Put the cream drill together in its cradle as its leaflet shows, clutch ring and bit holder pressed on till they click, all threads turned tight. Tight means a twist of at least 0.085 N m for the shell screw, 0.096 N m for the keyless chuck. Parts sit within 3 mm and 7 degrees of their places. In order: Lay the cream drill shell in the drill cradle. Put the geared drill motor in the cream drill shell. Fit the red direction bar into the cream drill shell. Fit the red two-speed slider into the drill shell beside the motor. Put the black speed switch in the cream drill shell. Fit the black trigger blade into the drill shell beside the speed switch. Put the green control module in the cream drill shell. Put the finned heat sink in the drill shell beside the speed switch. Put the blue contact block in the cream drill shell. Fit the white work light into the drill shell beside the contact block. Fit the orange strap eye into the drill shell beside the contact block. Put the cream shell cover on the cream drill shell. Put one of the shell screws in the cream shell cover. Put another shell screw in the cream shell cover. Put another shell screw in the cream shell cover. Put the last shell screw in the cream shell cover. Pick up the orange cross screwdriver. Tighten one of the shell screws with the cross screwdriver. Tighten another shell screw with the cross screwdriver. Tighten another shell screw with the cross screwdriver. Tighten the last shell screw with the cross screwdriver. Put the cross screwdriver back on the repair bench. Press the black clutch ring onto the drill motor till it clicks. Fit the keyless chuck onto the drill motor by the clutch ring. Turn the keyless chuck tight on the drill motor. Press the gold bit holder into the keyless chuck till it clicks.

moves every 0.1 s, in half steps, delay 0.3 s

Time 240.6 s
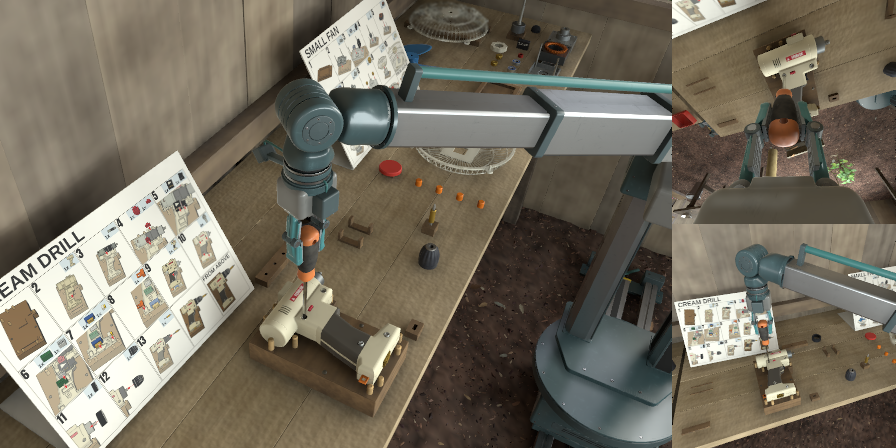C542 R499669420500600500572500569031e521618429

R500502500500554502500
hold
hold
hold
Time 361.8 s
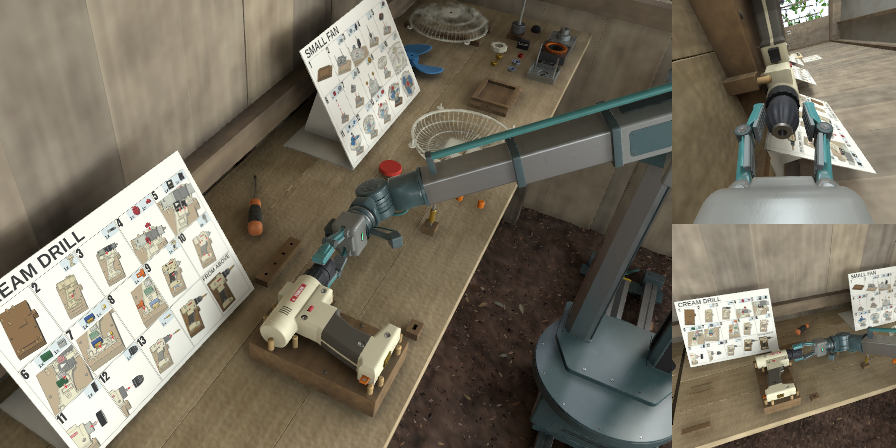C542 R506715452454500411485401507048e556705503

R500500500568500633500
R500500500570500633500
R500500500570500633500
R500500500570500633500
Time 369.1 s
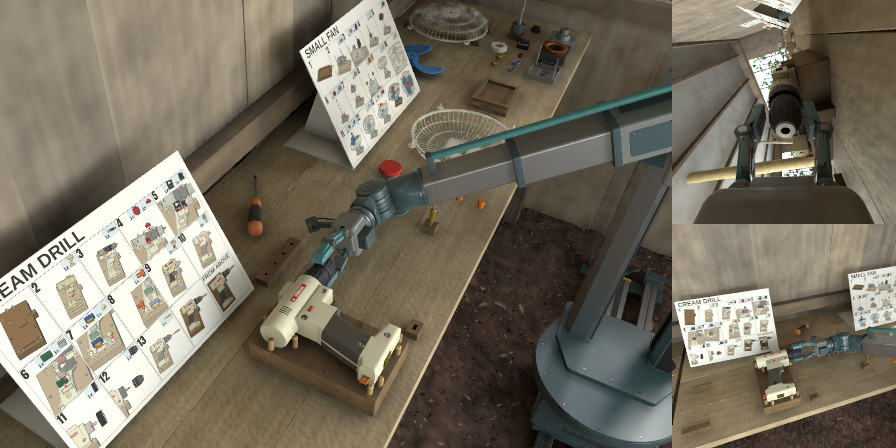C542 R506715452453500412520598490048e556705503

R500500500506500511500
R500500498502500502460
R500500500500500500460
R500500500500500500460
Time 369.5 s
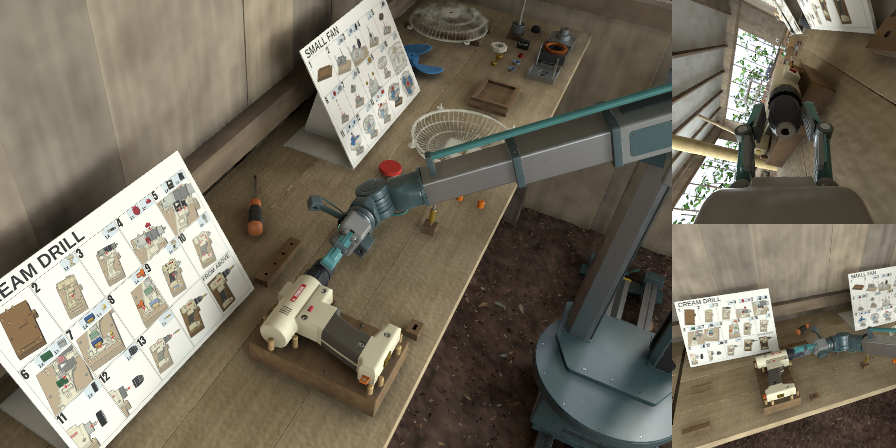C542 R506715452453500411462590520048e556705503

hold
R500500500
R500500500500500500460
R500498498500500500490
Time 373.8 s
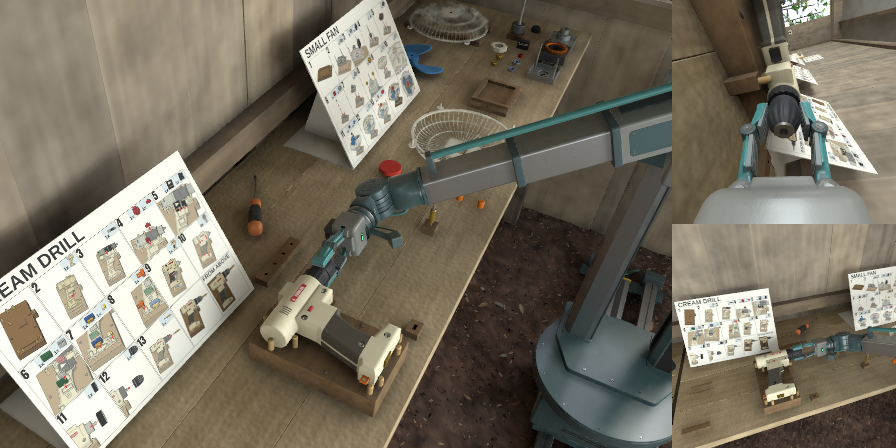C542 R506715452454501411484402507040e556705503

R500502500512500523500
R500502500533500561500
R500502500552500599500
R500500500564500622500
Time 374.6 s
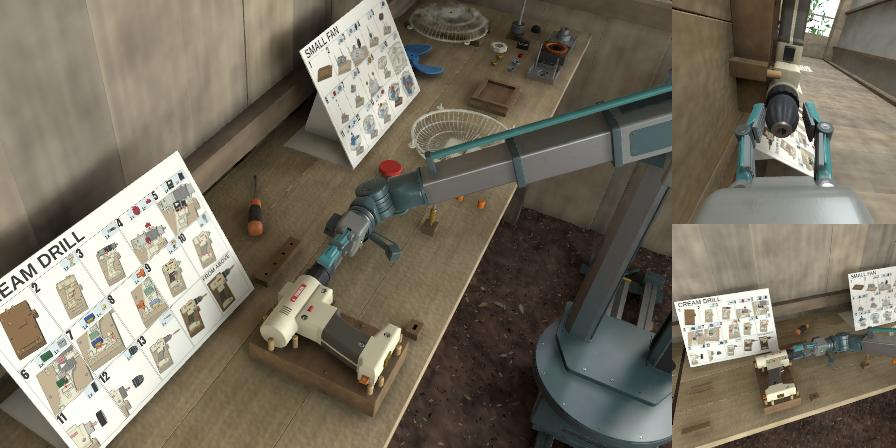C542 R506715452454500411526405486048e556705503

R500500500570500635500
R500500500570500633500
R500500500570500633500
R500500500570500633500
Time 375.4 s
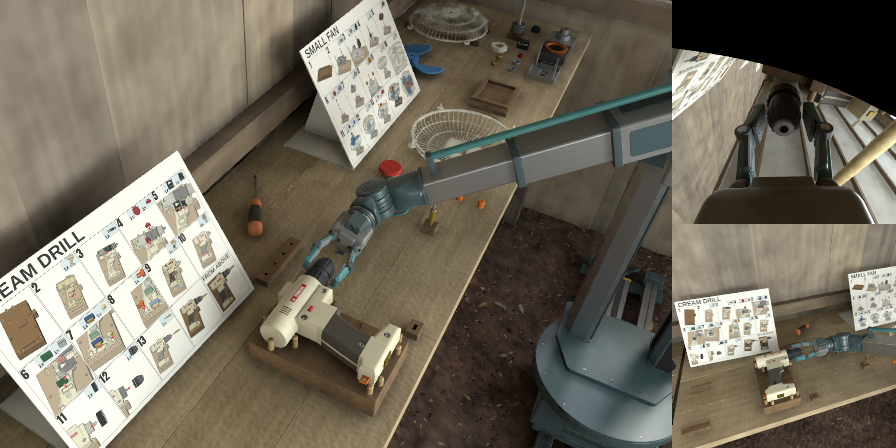C542 R506715452453500412581540457048e556705503

R500500500570498635500
R500500500570500633500
R500500500558500611500
R500500500537500572500
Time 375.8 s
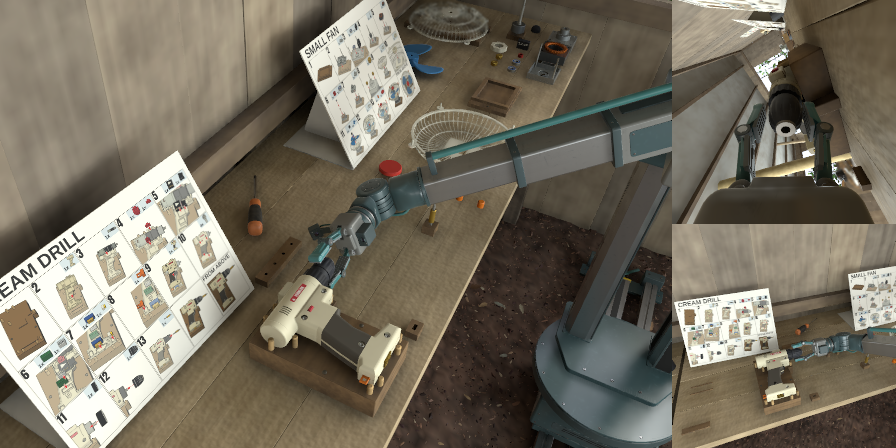C542 R506715452453500412528595485048e556705503

hold
R500500500506500511500
R500500500502500502460
R500500498502500500460
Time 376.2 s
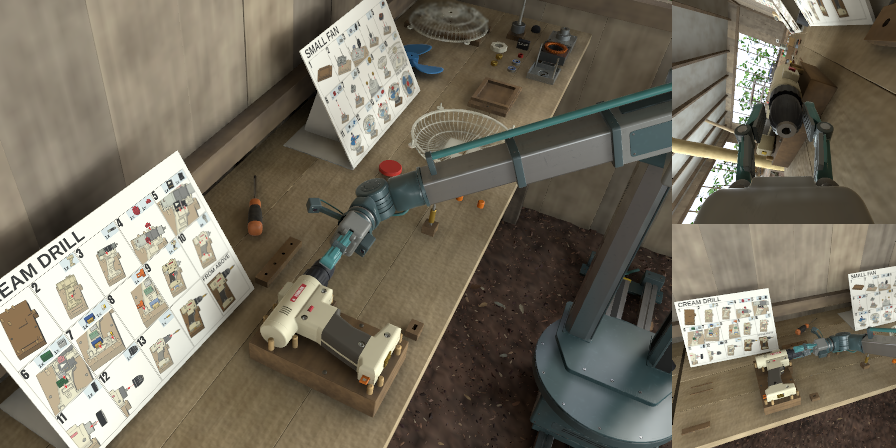C542 R506715452454500411466592518048e556705503

R500500500500500500460
R500498498500500500460
hold
hold
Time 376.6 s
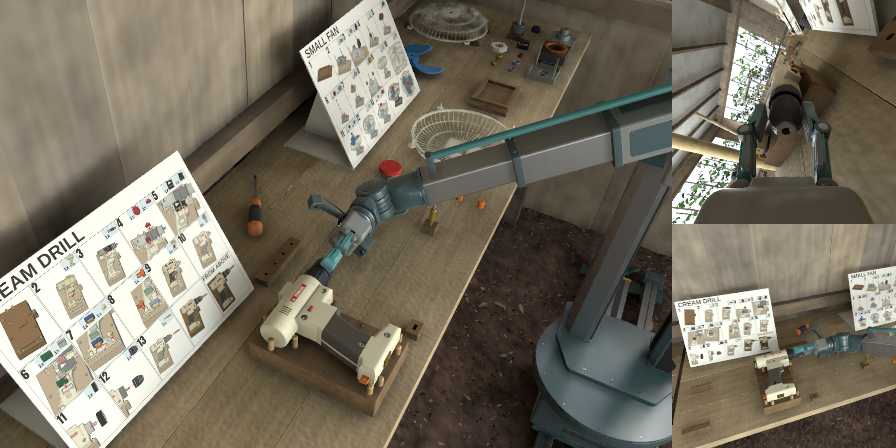C542 R506715452454500411461590520041e556705503

R500498498488500477500
R500498498467500439500
R500498498448500401500
R500496498436500378500
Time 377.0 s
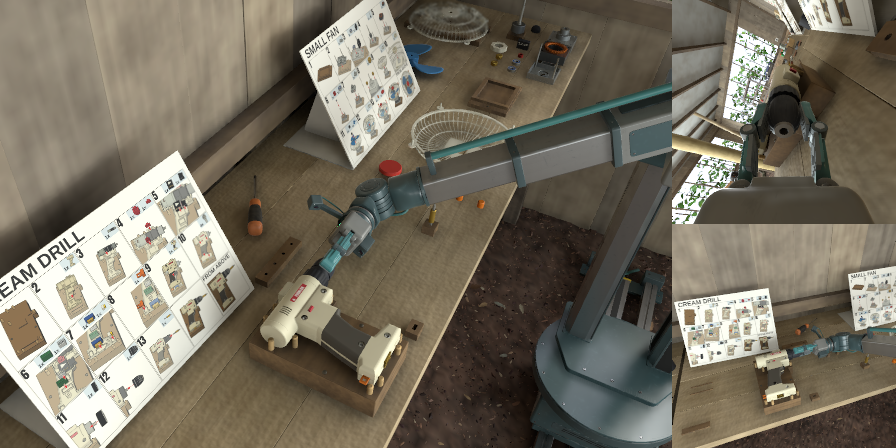C542 R506715452454500411461590521039e556705503

R500496498431500369500
R500496498428500366500
R500496498428500366500
R500496498428500366500
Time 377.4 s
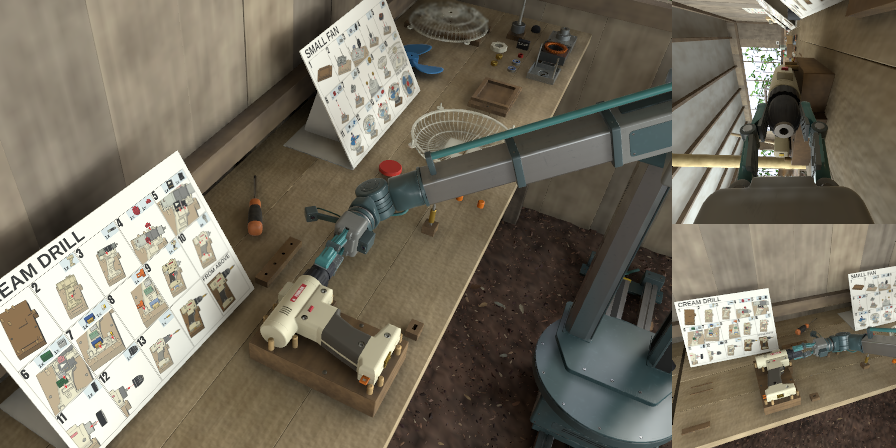C542 R506715452454501411502600499039e556705503

R500496498428500366500
R500496498428500366500
R500496498428502366500
R500496498428502366500
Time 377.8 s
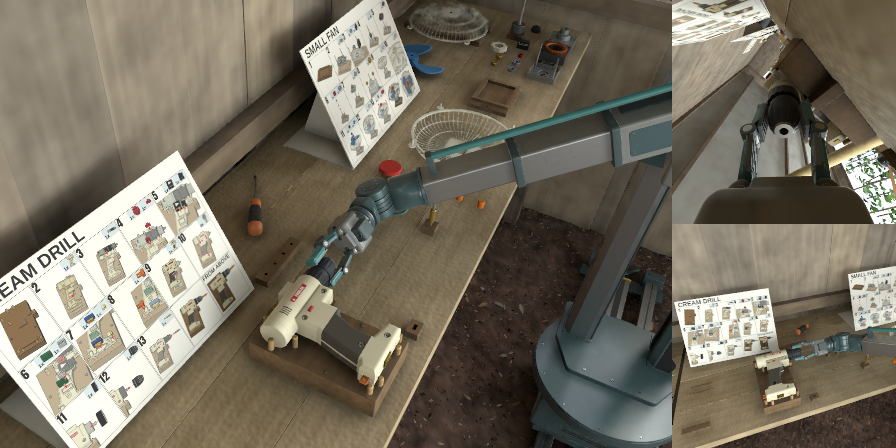C542 R506715452454501411567565465039e556705503

R500496498428502366500
R500498498428500366500
R498498498428500366500
R498498498428500366500
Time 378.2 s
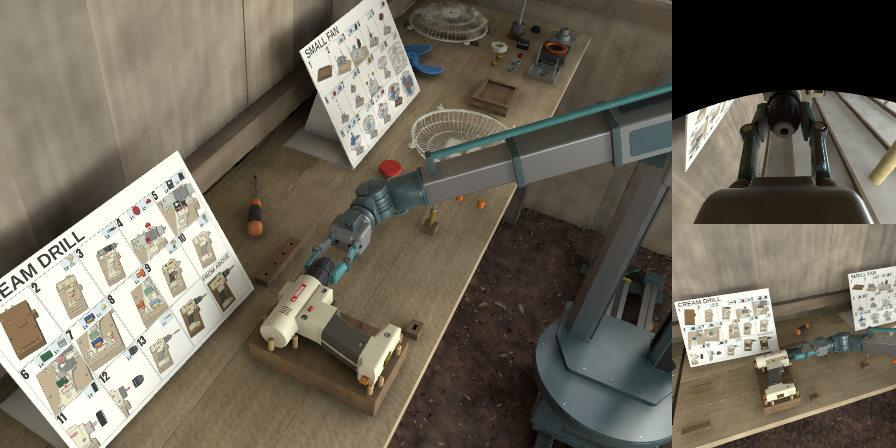C542 R506715452454501411588487454039e556705503

R500496498430500367500
R500496498430500367500
R500496498440500389500
R500498498460500429500
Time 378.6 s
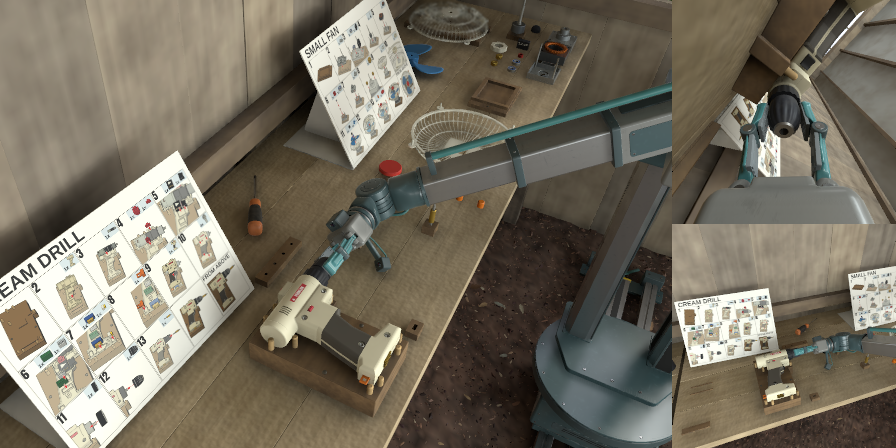C542 R506715452454501411550417473039e556705503

hold
R500496498492500490500
hold
hold
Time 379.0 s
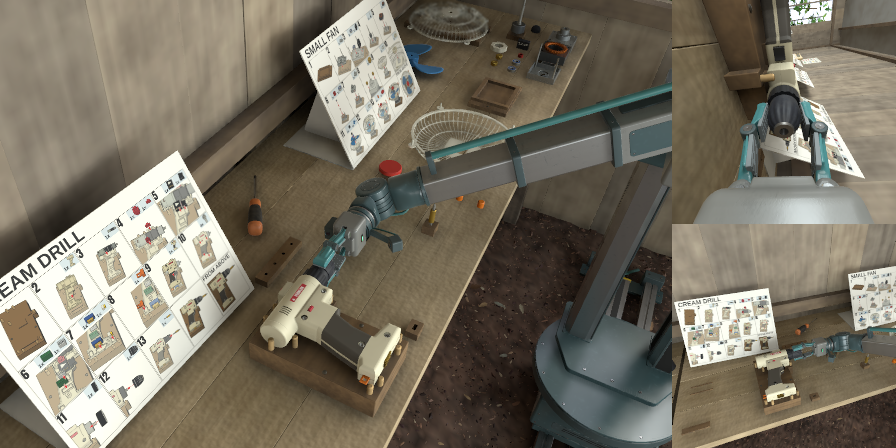C542 R506715452454501411489401505039e556705503

R500496498498500502510
R500496498498500502509
hold
R500502500
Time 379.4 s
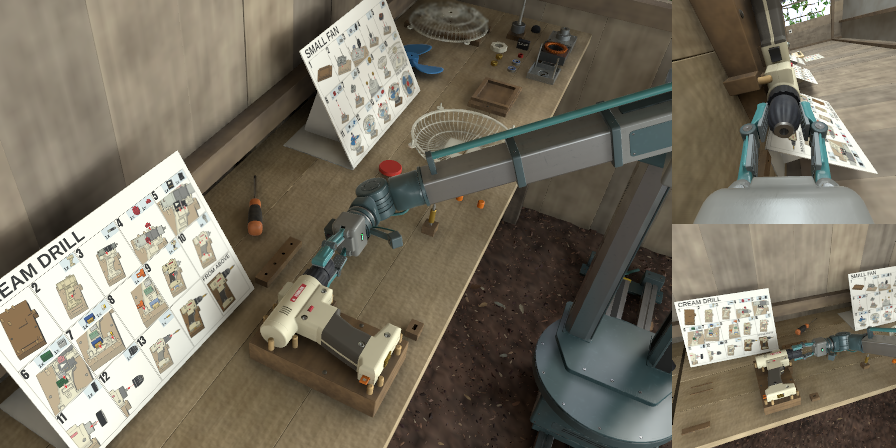C542 R506715452453501411483402507039e556705503

R498504502505500507500
R500502502523500541500
R500500500544500582500
R500500500560500615500
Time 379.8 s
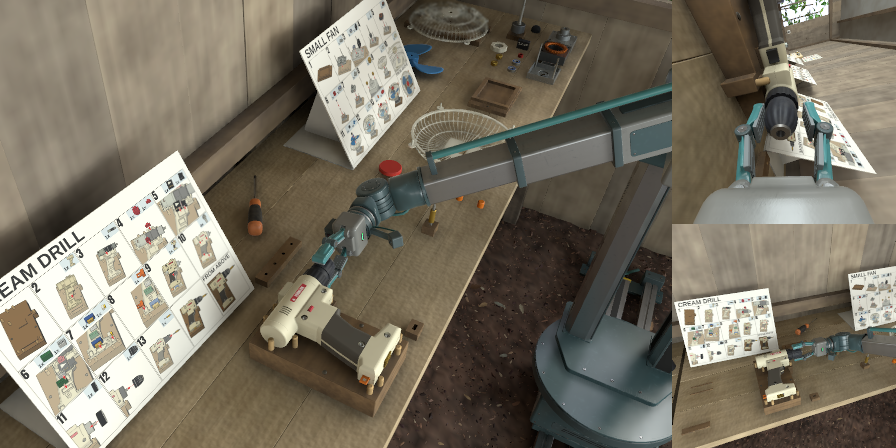C542 R506714451453500411484402508048e556705502

R500500500567498629500
R500500500568498633500
R500500500570500633500
R500500500570500633500
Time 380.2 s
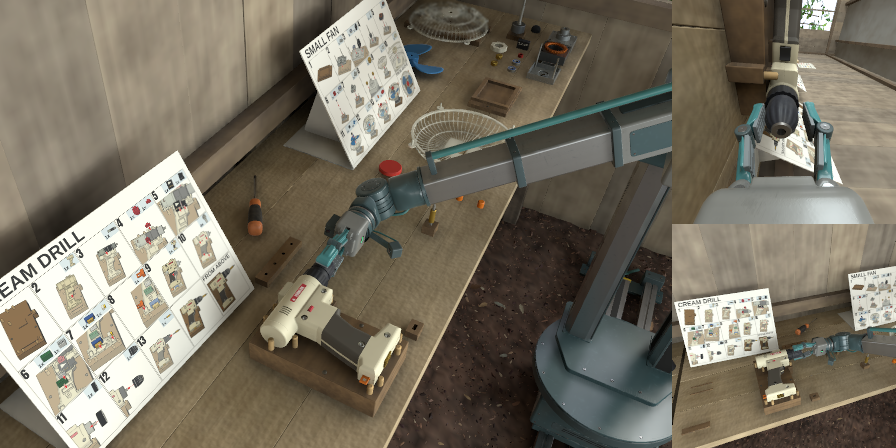C542 R506715452453500412518402490048e556705502

R500500500570500633500
R500500500570500633500
R500500500570500635500
R500500500570500635500
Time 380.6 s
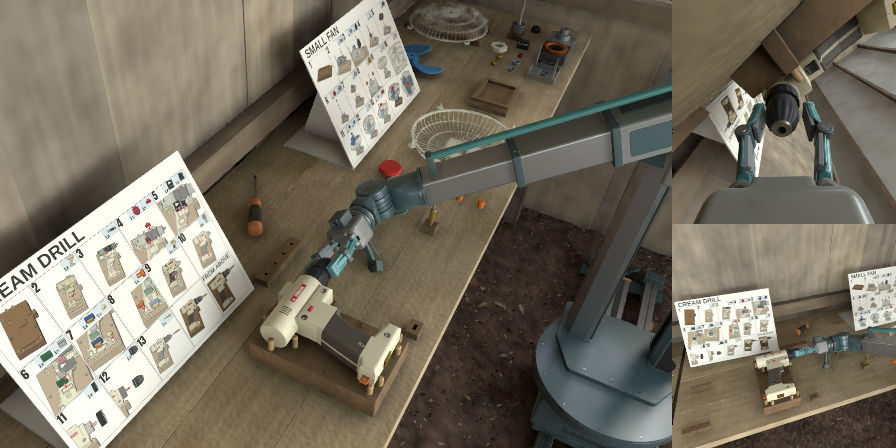C542 R506715452454500411576449460048e556705502

R500500500570498635500
R500500500570498633500
R500500500570500633500
R500500500570500633500
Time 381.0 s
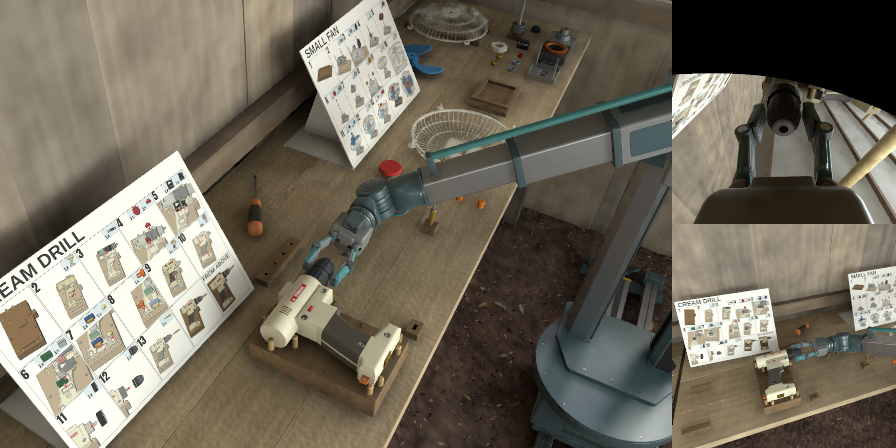C542 R506715452453500412584530455048e556705502

R500500500570500635500
R500500500570500635500
R500500500567500629500
R500500500548500592500
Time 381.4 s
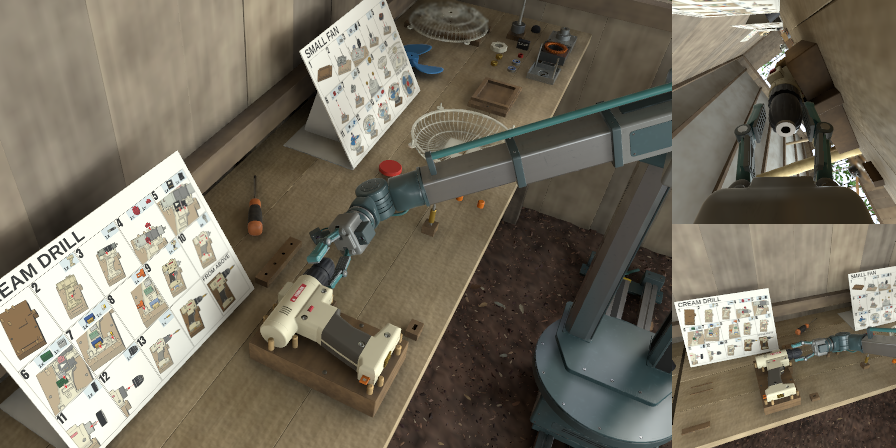C542 R506715452454500411537591481048e556705502

R500500500529500552500
hold
R500500500503500505460
R500500500500500500460
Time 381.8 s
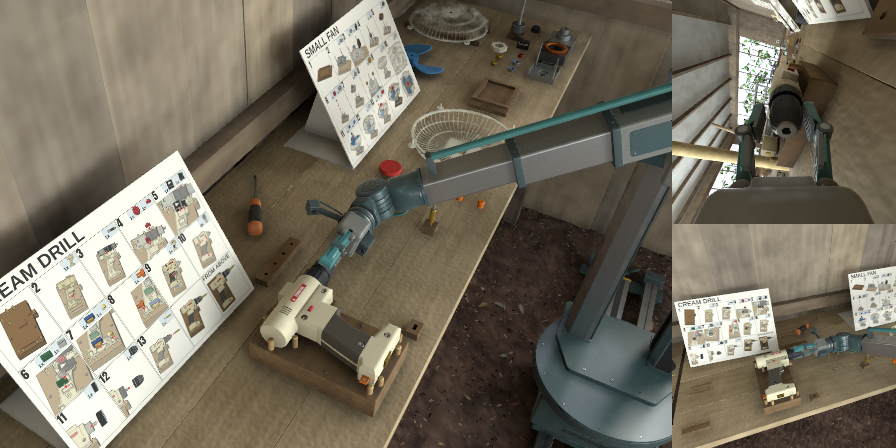C542 R506715452454500411469594516048e556705502

R500500500500500500460
hold
R500500500500500500460
R500496498500500500490
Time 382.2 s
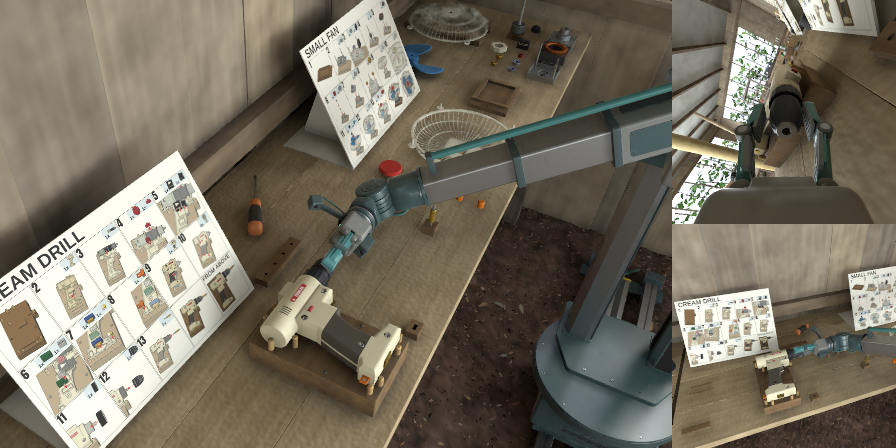C542 R506715452454500411461590521048e556705503

R500496498495500493490
R500496498479500461490
R500498498458500423500
R500498498441500391500
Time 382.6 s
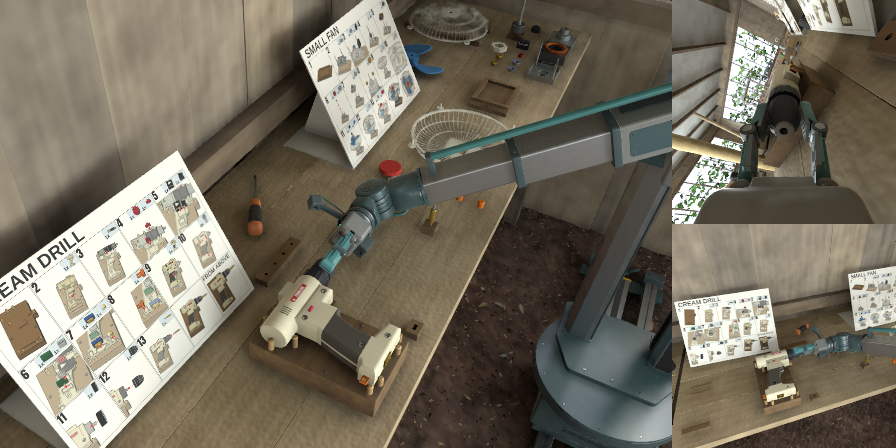C542 R506715452453500411461590521040e556705503

R500498498434500376500
R500496498431500371500
R500496498431500371500
R500496498431500371500
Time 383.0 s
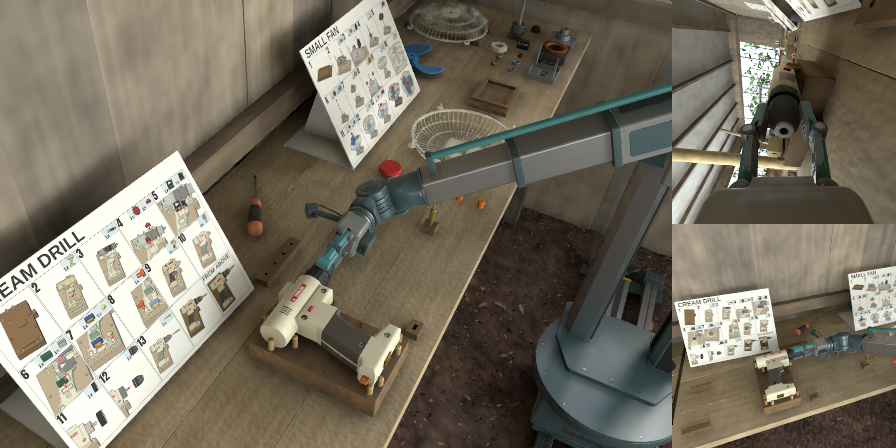C542 R506715452453501412492600505039e556705503

R500496498431500371500
R500496498431500371500
R500496498434502378500
R500496498450502411500
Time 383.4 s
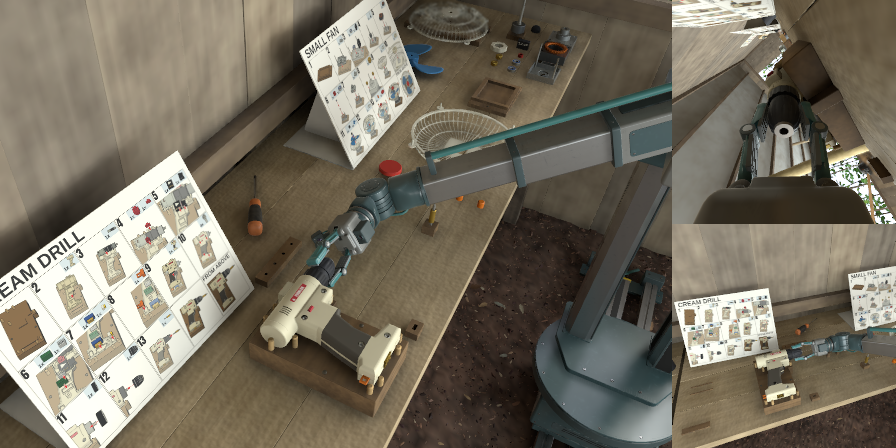C542 R506715452454501411559575470039e556705503

hold
hold
R500496500495500495500
hold
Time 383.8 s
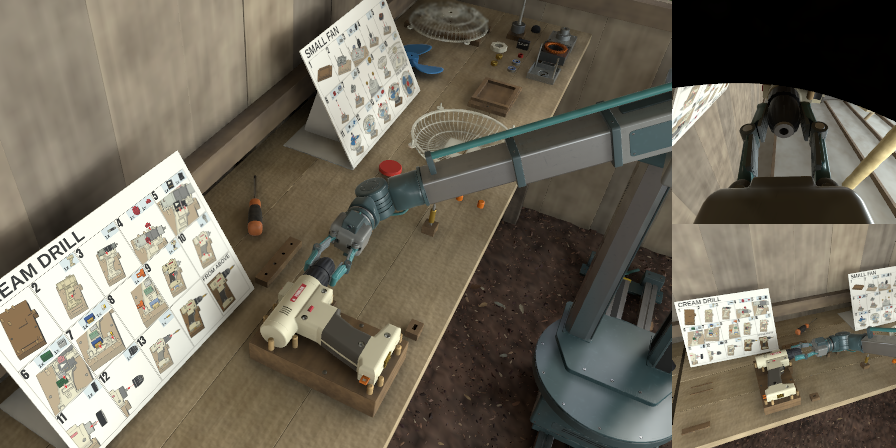C542 R506715452454501411588517455039e556705503

hold
hold
R500498498496500497500
R500498498495500495500
hold
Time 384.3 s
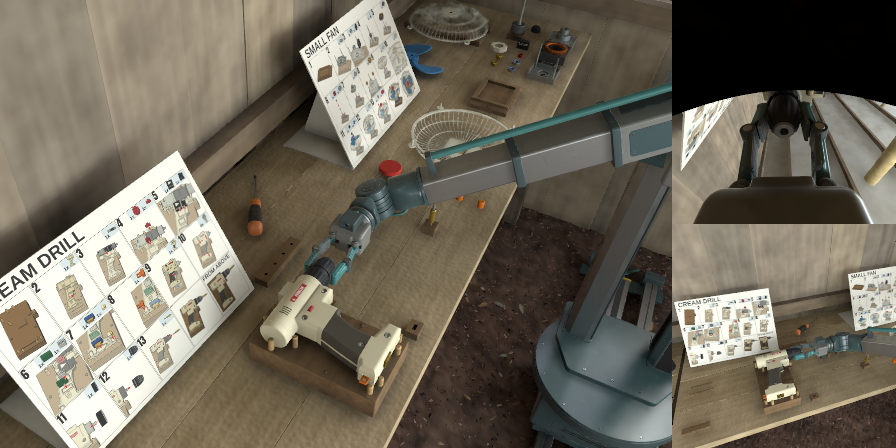C542 R506715452454501411589500454039e556705503

hold
R500498500498500498500
hold
hold
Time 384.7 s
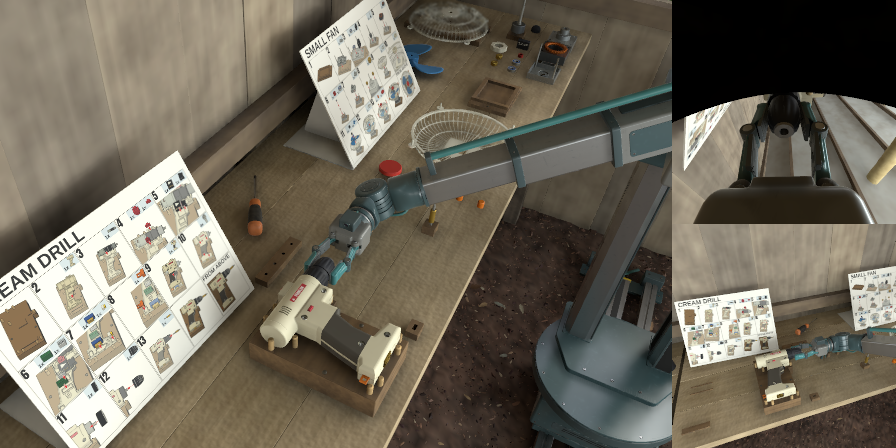C542 R506715452454500411589499454039e556705503

hold
R500498498497500495500
R500498498497500493500
hold
R500498498497500495500
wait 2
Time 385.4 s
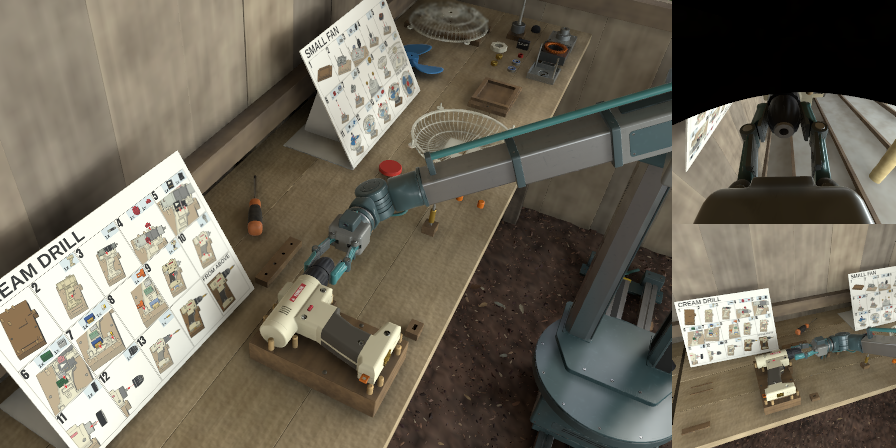C542 R506715452454500411589496454039e556705503

hold
R500498498500500500500
hold
R500498498501500504500
R500498500503500505500
R500498500503500507500
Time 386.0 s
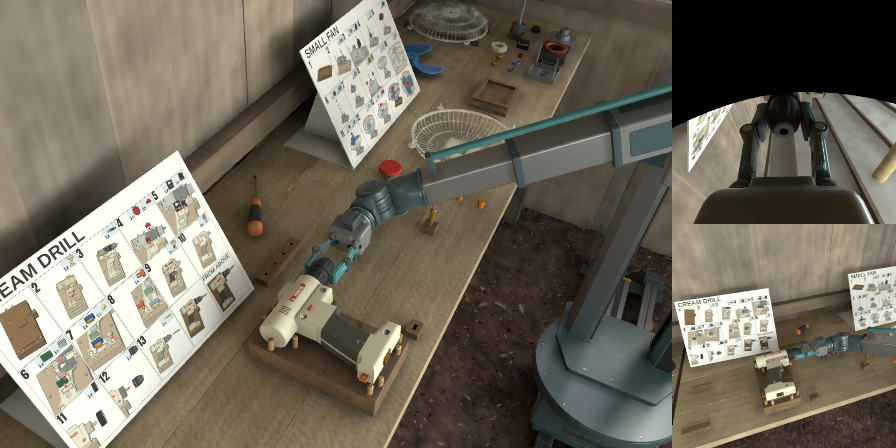C542 R506715452453500411588495454039e556705503

hold
hold
R500496498502500502510
R500496498502500502509
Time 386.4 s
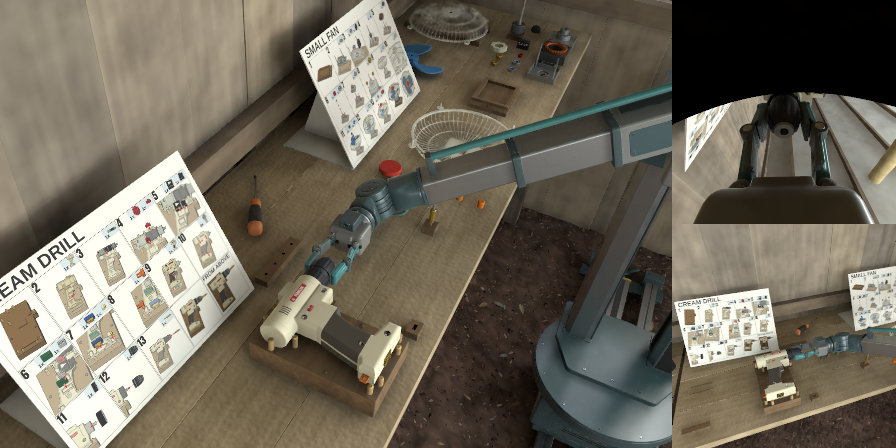C542 R506715452454500411589498454039e556705503

hold
R500500500
hold
hold
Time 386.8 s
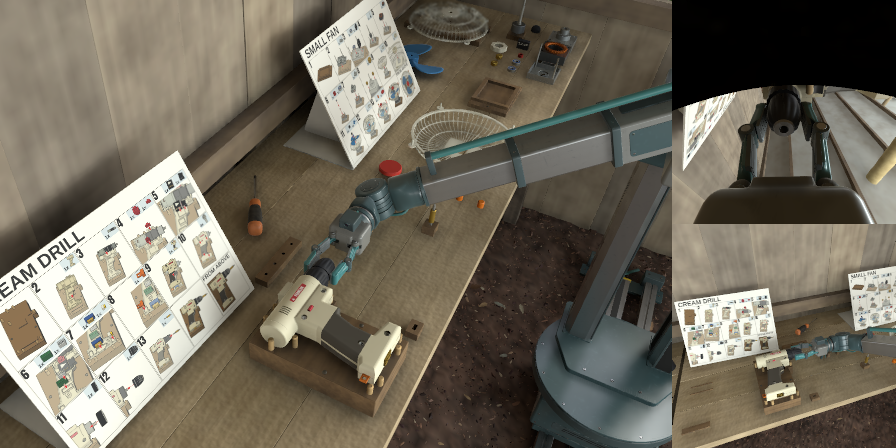C542 R506714451454500411589499454046e556705503

hold
hold
hold
hold
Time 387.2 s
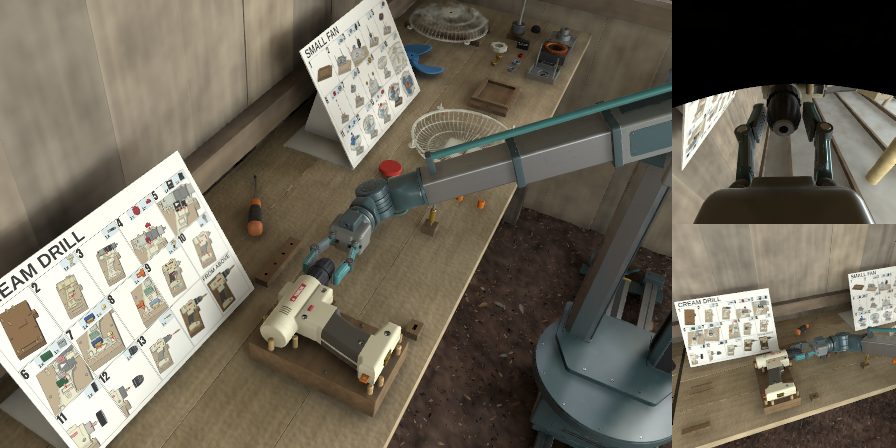C542 R506715452454500411589500454049e556705502

hold
R500502500
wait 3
R500500500500500500460
R500500500500500500460
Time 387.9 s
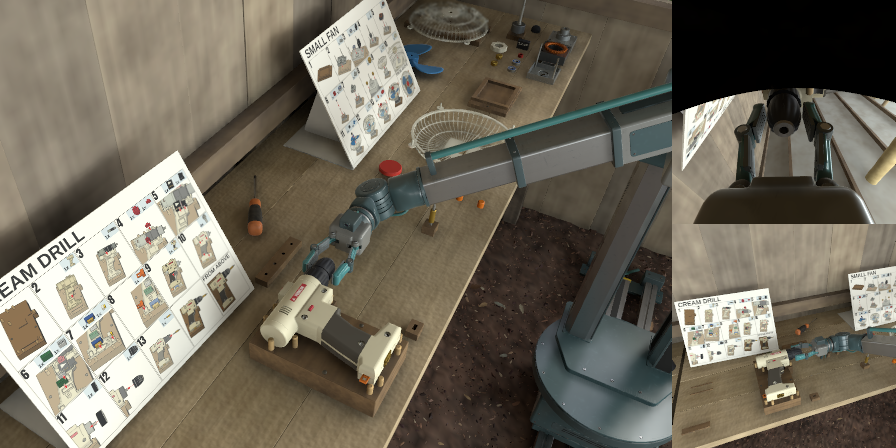C542 R506715452454500411589500454049e556705503

R500500500500500500460
R500500500500500500460
R500500500500500500490
R500500500500500500490
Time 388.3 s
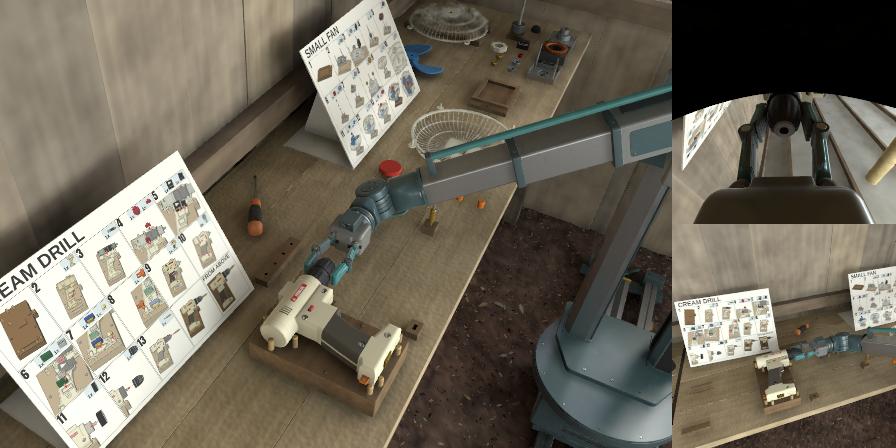C542 R506715452454500411589500454040e556705502

R500500500500500500490
hold
R500500500500500502500
R498500500502500502500
R498500500501500504500
hold
R498500500502500502510
R498500500502500502509
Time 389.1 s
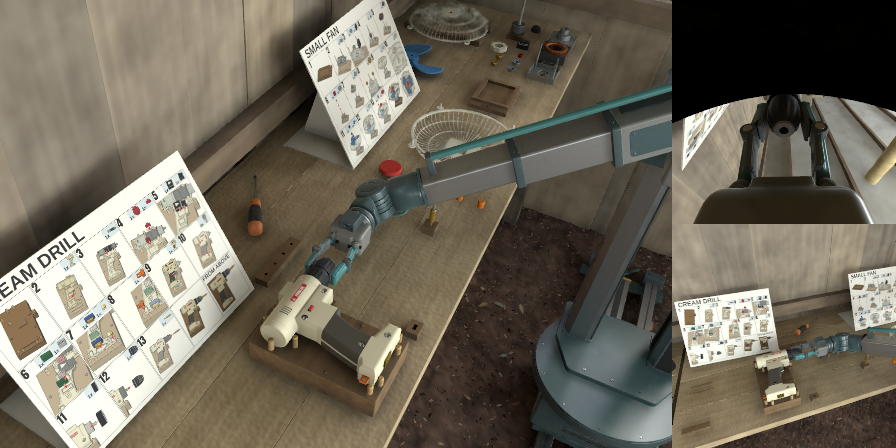C542 R506715452454500411589500454039e556705503

hold
hold
hold
hold
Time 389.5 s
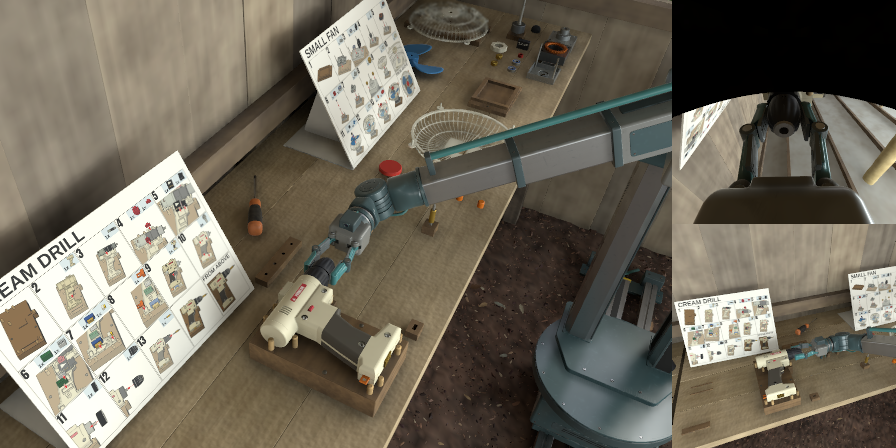C542 R506715452454500411589501454043e555705503

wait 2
R502492502499500496500
R502482502500500492500
R503462505499500496500
R505444507502500500500
R508438510505500507500
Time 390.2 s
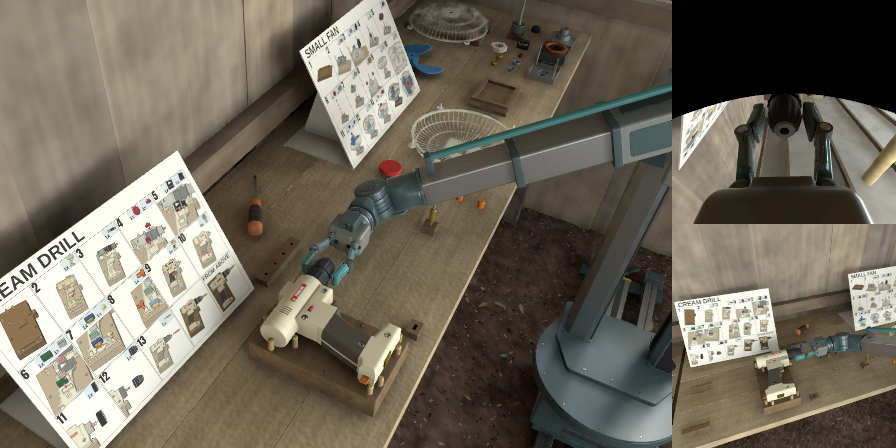C542 R506715452454500411589502454048e555705503

R513442515510498510482
R528458524528494515500
R544476537545490521500
R562490548564486526500
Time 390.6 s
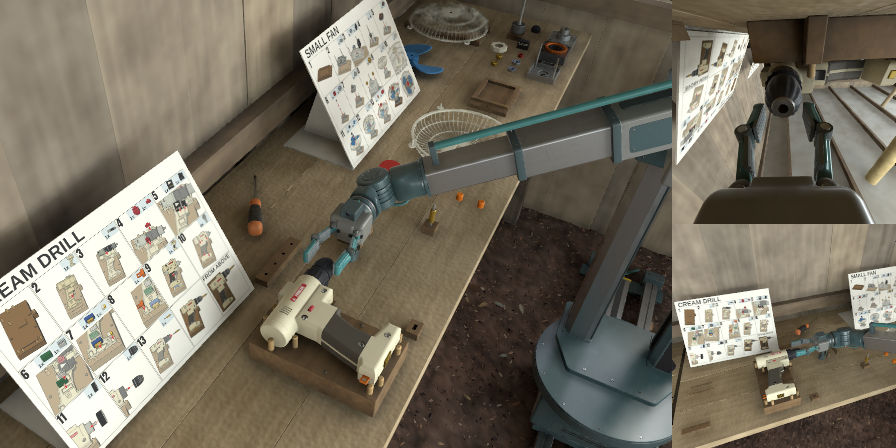C542 R507708453454501411589501454049e556698503

R573498557576482529500
R576502559584478530500
R578502564586476529500
R577502565586474529500
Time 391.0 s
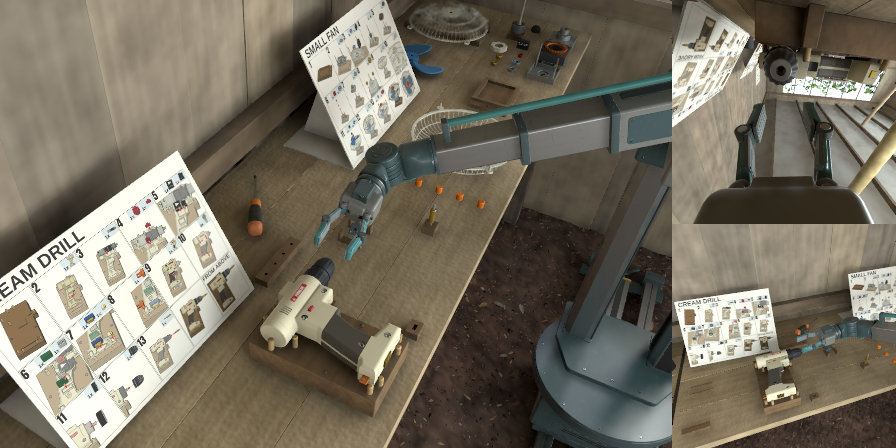C542 R512702457457515411590519460048e561687508

R577502565587474527500
R577502565587472525500
R577502565587470523500
R577500565588468521500
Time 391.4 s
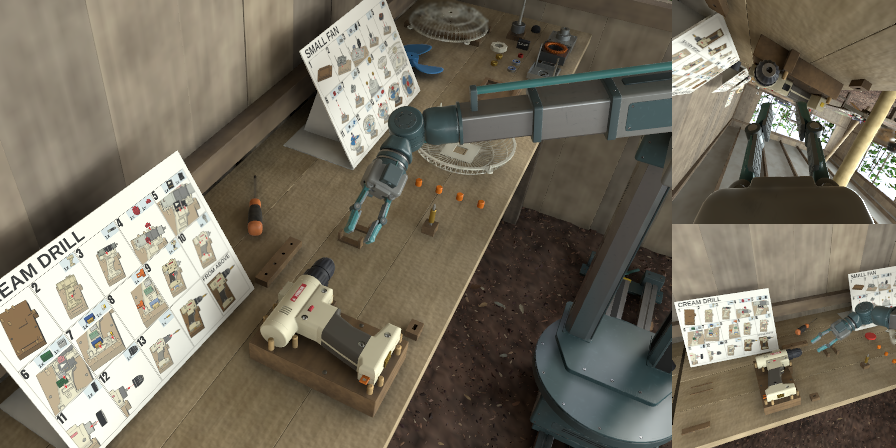C542 R525702467462548421587547487030e571670511

R579500566586466518500
R579500566586466516500
R577500565587464514500
R577498565588464510500
